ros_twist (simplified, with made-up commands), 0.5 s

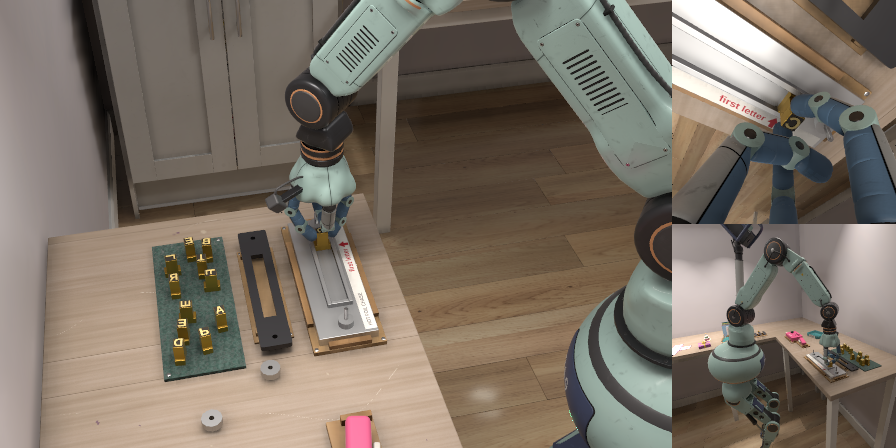R 413 -204 56, 1 -3 -100, 33 -94 3, 24, tips 0 28 102, 15 7 146, -15 7 146. Base. Camera 320 775 922, 6 -76 -65, -100 -7 0

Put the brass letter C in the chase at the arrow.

twist: {linear: {x: 0.000, y: 0.000, z: 0.000}, angular: {x: 0.00, y: 0.00, z: 0.00}}
gripper: {position: 0.030}
thumb: {thumb_x: 0.000, thumb_y: 0.000, thumb_z: 0.000}
index: {index_x: 0.018, index_y: 0.007, index_z: 0.001}
middle: {middle_x: -0.020, middle_y: 0.006, middle_z: 0.003}
cmd_vel: {linear: {x: 0.000, y: 0.000}, angular: {z: 0.000}}
